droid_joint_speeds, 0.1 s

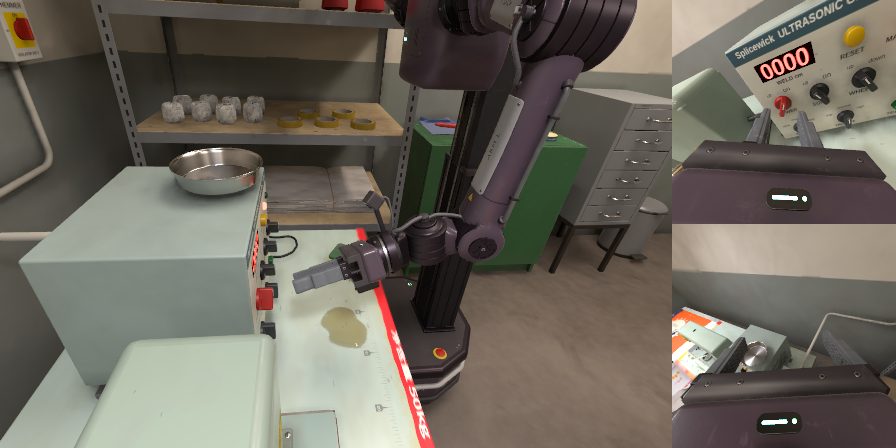R joints 131 32 -87 120 -58 -16 -22, 488 72 632, 75 53 -40, 54 -84 -11, 110. L joints 65 81 -148 90 68 -16 -119, 421 533 157, 95 13 -27, -1 -89 -46, 38. Torso joints 816. Camera 427 937 503, -11 -85 -51, -99 11 5

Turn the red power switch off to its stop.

[0.01, 0.01, 0.01, 0.02, -0.01, 0.00, 0.02, 0.00, -0.17, -0.17, 0.08, -0.23, 0.11, -0.07, 0.11, 0.65, 0.000]
